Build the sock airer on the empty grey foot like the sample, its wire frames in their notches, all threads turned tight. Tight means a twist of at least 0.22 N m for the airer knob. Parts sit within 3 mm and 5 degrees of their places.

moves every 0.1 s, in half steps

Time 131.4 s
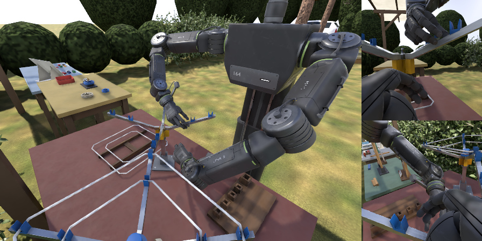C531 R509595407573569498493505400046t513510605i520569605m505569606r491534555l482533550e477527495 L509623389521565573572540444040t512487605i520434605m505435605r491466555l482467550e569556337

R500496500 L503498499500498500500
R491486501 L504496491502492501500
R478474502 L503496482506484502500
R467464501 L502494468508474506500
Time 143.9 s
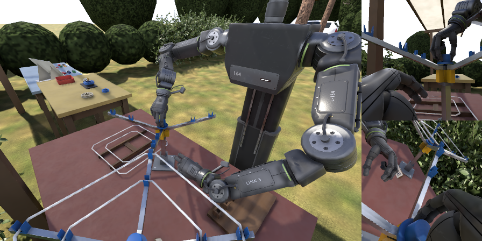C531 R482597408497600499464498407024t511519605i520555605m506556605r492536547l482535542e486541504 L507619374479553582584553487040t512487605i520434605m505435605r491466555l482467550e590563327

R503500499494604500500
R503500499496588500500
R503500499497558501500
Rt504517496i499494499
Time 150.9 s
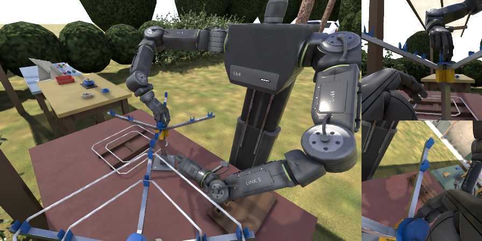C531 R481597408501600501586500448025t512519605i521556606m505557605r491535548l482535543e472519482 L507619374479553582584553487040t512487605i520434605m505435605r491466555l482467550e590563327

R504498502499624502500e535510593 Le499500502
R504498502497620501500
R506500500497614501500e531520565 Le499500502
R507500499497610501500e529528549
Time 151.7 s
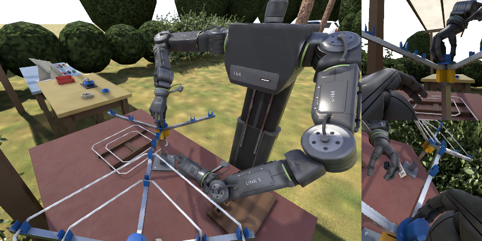C531 R481597409502600501466502406025t512520605i521556606m505557605r491535548l482535543e480526500 L507619374479553582584553487040t512487605i520434605m505435605r491466555l482467550e590563327

R501498498498606504500
R503496497498582504500
R503496497498548504500
hold
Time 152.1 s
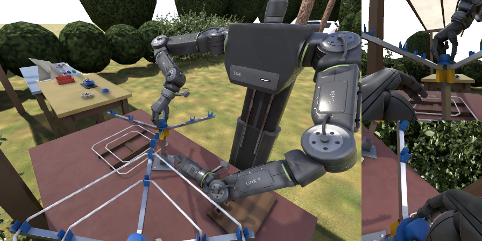C531 R481597408501600500423501436025t512519605i521556606m505557605r491535548l482535543e477531494 L507620374479553582584553487040t512487605i520434605m505435605r491466555l482467550e590563327

hold
hold
R504498502
hold
Rt502509498i498494499m500496499
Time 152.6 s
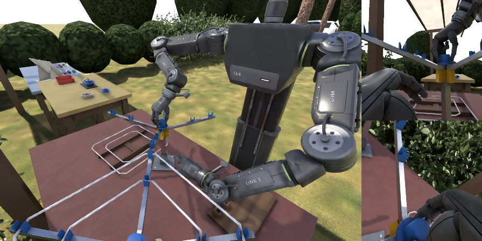C531 R481597408500600500422500437025t512519605i521556606m505557605r491535548l482535543e477531493 L507619374479553582584553487040t512487605i520434605m505435605r491466555l482467550e590563327

R504496502t500501500i500499500m500499500
Rt500499500i500501500m500501500
Rt500498500i500501500m500502500
R503498499500488500500t500498500i500502500m500502500
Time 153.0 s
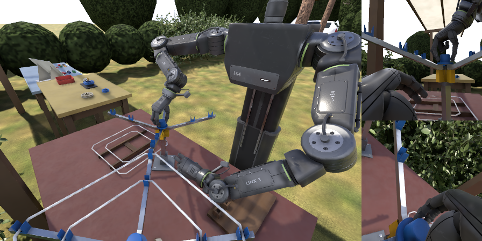C531 R481596408500600500422500437029t512517605i521559606m505559605r491535548l482535543e477531493 L507619374479553582584553487040t512487605i520434605m505435605r491466555l482467550e590563327

R503498499500462500500t500498500i500502500m500503500
R502498501500432500500t500496500i500507499m500505500r500500501l500499502
R504500502501404498500t500498500i499505499m500503500r500499505l500499504
R503500503501388498500m500502500l500499504
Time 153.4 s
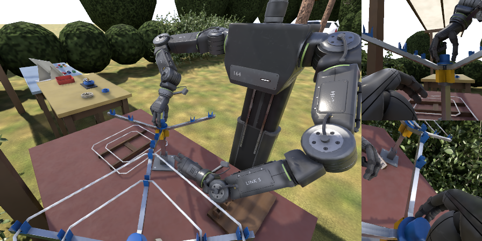C531 R482597408501600501454502411037t512514605i521564605m505563605r491534550l482534545e479528498 L507619374479553582584553487040t512487605i520434605m505435605r491466555l482467550e590563327

R502498501498384499500
R500496500496388500500r500500502
R499496497496388500500r500500502l500500501
R499496497496388498500l500500501e477496460
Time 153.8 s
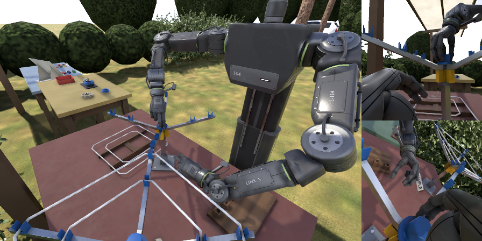C531 R481597409500600501519501402037t512514605i520564605m505564605r492534553l482533547e480526500 L507619374479553582584553487040t512487605i520434605m505435605r491466555l482467550e590563327

R502496496498382499500r500500502l500500501
R503496497498378499500l500500501
R505496498498374499500l500500501
R507498499499374497500r500500501e466508406
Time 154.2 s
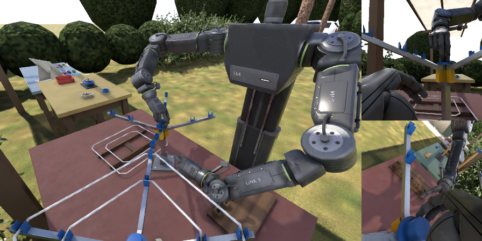C531 R481597408500600500579500438037t512514605i520564605m505564605r492534555l481533549e475527490 L507619374479553582584553487040t512487605i520434605m505435605r491466555l482467550e590563327

R505498498499374497500l501500501
R505498498500374500500e472492391
R504498500500372500500e477472384
R504498500502372501500e481440369
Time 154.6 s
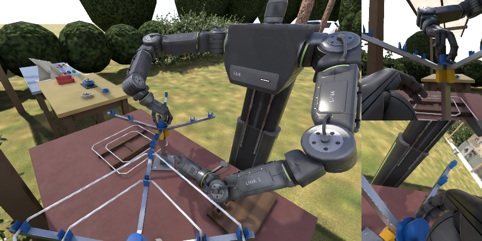C531 R481597408501600499600499508037t512514605i520564605m505564605r492534556l482533549e470526473 L507619374479553582584553487040t512487605i520434605m505435605r491466555l482467550e590563327

R504498502502372501500e494412359
R502498501501374503500e508398356
R501496503501374503500e521404366
R498496504501376503500e529424384
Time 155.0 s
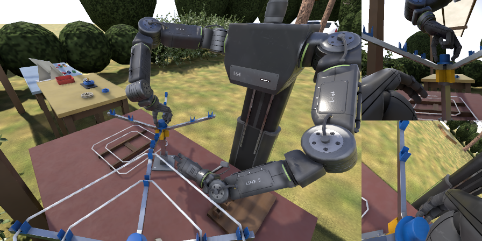C531 R482597408501600499568500573037t512514605i520564605m505564605r492534556l482533549e470511450 L507620374479553582584553488040t512487605i520434605m505435605r491466555l482467550e590563327

R500496504503386503500e529446410
R500498504501402503500
R501498503501436503500e515480465
R501498503
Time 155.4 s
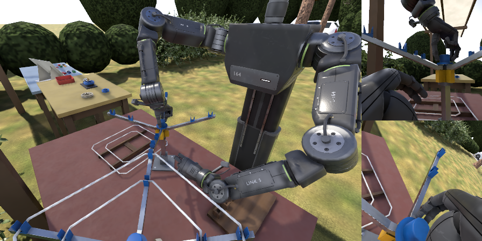C531 R481596408501600500522500598037t512514605i520564605m505564605r492534556l482533549e474503439 L507619374479553582584553487040t512487605i520434605m505435605r491466555l482467550e590563327

R501500503502490501500
hold
hold
Rt501503500i500498500m501498500
Rt501506500i500495500m501495500
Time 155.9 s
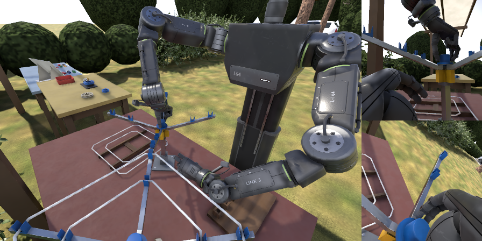C531 R481596408500600501520499598036t512515605i520564605m505563605r492534556l482533549e474503438 L507619374479553582584553487040t512487605i520434605m505435605r491466555l482467550e590563327

hold
Rt500505500i500495500m500495500
Rt500502500i500496500m499500500
Rt500500499i500495500
Rt500507498i499499499m500497499
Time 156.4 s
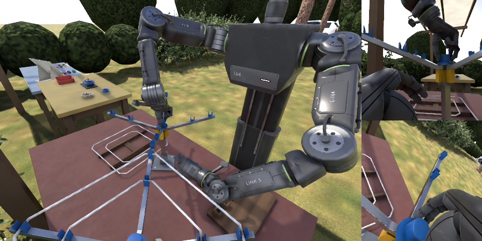C531 R481596408500600501520499598028t513518605i520558605m505560605r492534556l482533549e474503438 L507619374479553582584553488040t512487605i520434605m505435605r491466555l482467550e590563327

Rt501513497i499497499m500494498r500500498l500500499
R502498501500502500500t501511498i499498499m500495499l500500498
R502498501499524502500t501508499m500497499r500500497
R502498501499552502500t501509498i499495499m500496499l501500498
R502498501499586502500t501511498m500495498r500500498l501500498e486518533
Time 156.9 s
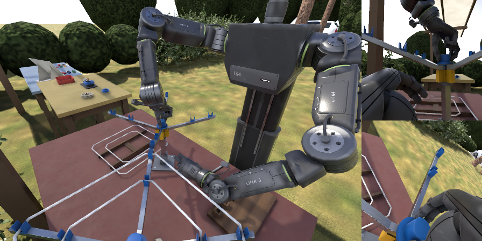C531 R481596408500600501531500595026t512520604i520559605m505559605r492534553l482533547e473504439 L507619374479553582584553488040t512487605i520434605m505435605r491466555l482467550e590563327

R501498503500608500500r500500498e485516548
R501498503500622500500r500500498l500500498
R504498502498626499500t502512497i499494499m500494498r500500498e479536593
R504498502498626499500t503513497r500500498l500500498e480556617
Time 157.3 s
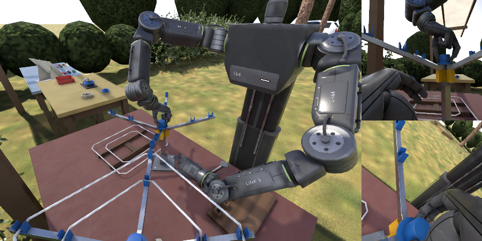C531 R481597408500600501584500555026t512520604i520559605m505559605r492534551l482533545e471507449 L507620374479553582584553488040t512487605i520434605m505435605r491466555l482467550e590563327

R503498503498626499500t503515496i499493498m500493498r500500498e487568635
R501498503500626500500r500501498l500501498e499568638
R501498503500628500500
R501498503500628500500r500501499
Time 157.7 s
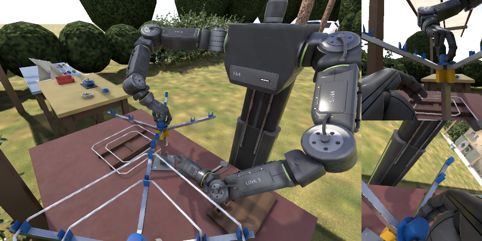C531 R481597408500600501599500483025t512521604i520559605m505558605r492534548l482534543e470517472 L507619374479553582584553487040t512487605i520434605m505435605r491466555l482467550e590563327

R502498501500628500500
R504498502500628500500e531514602
R504498502500626500500i499493499r500501499l500501500e536518595 Le498504499
R504498502499622502500
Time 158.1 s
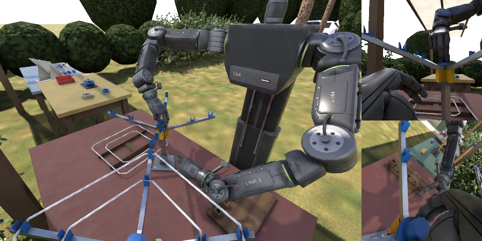C531 R481597408501600502560501420025t512521604i520559605m505559605r492535548l482535543e475520490 L507620374479553582584553487040t512487605i520434605m505435605r491466555l482467550e590563326

R504498500497616501500e530518562 Le497500503
R507498499497610501500e526526548 Le496500505
R507498499497610501500
R504498500499612502500
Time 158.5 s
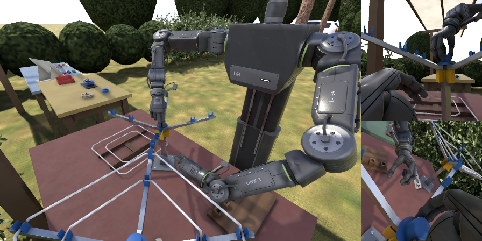C531 R481597409502600502497502400025t512521604i520559605m505559605r492535547l482535543e480524500 L507619374479553582584553487040t512487605i520434605m505435605r491466555l482467550e590563327

R503498497498618504500
R502498496498618504500
R502496496498608506500
R502496496498586504500
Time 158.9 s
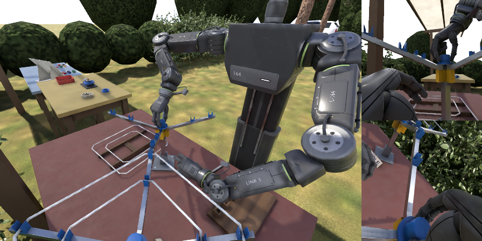C531 R481597409502600500435501424025t512521604i520559605m505559605r492535547l482535543e478528496 L507619374479553582584553487040t512487605i520434605m505435605r491466555l482467550e590563327

R503496497498552504500
hold
hold
hold
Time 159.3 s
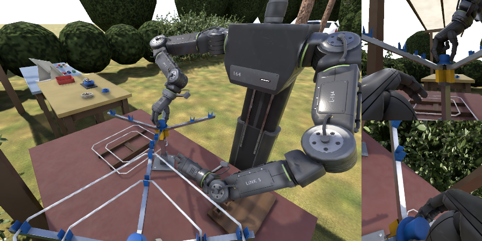C531 R481597408501600499419500441025t512521604i520559605m505559605r492535547l482535543e476530491 L507619374479553582584553487040t512487605i520434605m505435605r491466555l482467550e590563327

hold
hold
hold
R503496499
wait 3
R503494499t502508499i500496499m500496499
Rt500501500i500499500m500499500
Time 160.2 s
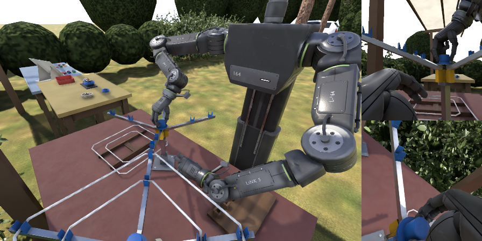C531 R481597408500600500419500441025t512521604i520559605m505559605r492535547l482535543e476530491 L507619374479553582584553487040t512487605i520434605m505435605r491466555l482467550e590563327

Rt500499500i500501500m500501500
R504496502500496500500t500499500i500502500m500502500
R504498502500472500500t500499500i500503500m500502500
R504500502500444500500t500498500i500503500m500503500
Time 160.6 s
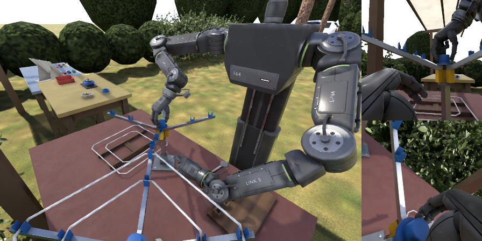C531 R481596408500600500422500438030t512518605i520561605m505561605r492535547l482535543e476530492 L507619374479553582584553487040t512487605i520434605m505435605r491466555l482467550e590563327

R502500501500412500500t500497500i500503500m500503500
R501500503500392500500
R502498501500382500500t500498500r500498502l500500502e513472531
R502498501498384499500r500499505l500498504
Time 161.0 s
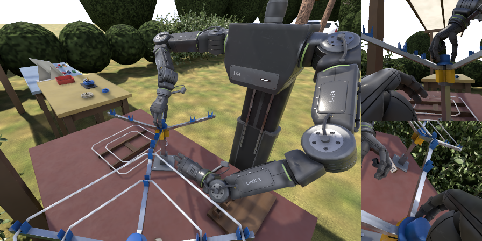C531 R482597409501600502468502405035t512516605i520564605m505564605r492535548l482535543e480526500 L507619374479553582584553487040t512487605i520434605m505435605r491466555l482467550e590563327

R499496497496388498500r500500504l501497504
R499496497496390498500r500500503l501498504
R500494496496388498500r500500502l500500502
R503494497496382498500l500500502
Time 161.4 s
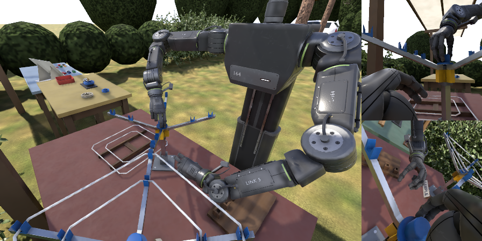C531 R481597409500600502533501406036t512515605i520564605m505564605r492534552l482533548e478524497 L507620374479553582584553487040t512487605i520434605m505435605r491466555l482467550e590563327

R505496498496376498500r500500502e466506421
R505496498496372498500
R505496498498372499500r500500502l500500501
R505496498500372500500e471508393
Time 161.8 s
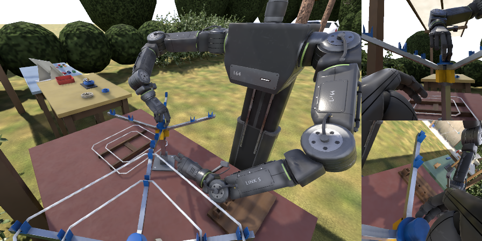C531 R481596408500600499588499452036t512515605i520564605m505564605r492534554l482533549e473525484 L507619374479553582584553487040t512487605i520434605m505435605r491466555l482467550e590563327

R504498500500372500500e474486381
R504498500500372500500e479458372 Le498500499
R503498499502372501500e489436364
R502498501501372503500e502418360
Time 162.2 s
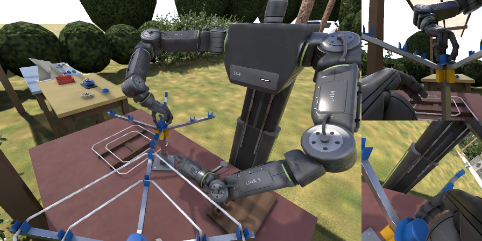C531 R482597408501600499597499525036t512515605i520564605m505564605r492534555l482533550e469520464 L507620374479553582584553487040t512487605i520434605m505435605r491466555l482467550e590563327

R501498503501372503500e515414359
R500498504501372503500e526418374
R500496504501378503500e530434397
R498496504501392503500
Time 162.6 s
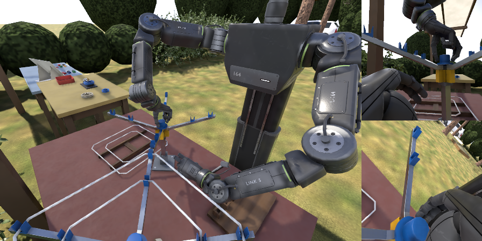C531 R482597408501600499554500584036t512515605i520564605m505564605r492534555l482533550e472506444 L507619374479553582584553488040t512487605i520434605m505435605r491466555l482467550e590563327

R499498502501418503500e520474448
R501498503501452503500
hold
hold
